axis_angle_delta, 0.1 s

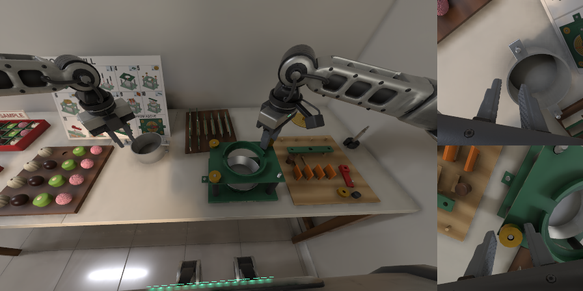R 407 -172 975, 0 -1 -100, -63 78 -1, 39. L 452 273 954, 1 0 -100, 67 -74 0, 25. Base. Camera 118 -4 1294, 66 -4 -75, -6 -100 0

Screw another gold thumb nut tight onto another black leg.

right position: 0.0 0.0 0.0; rotation: 0.00 0.00 1.00 28.0
left position: 0.0 0.0 0.0
base: 0.0 0.0 0.0
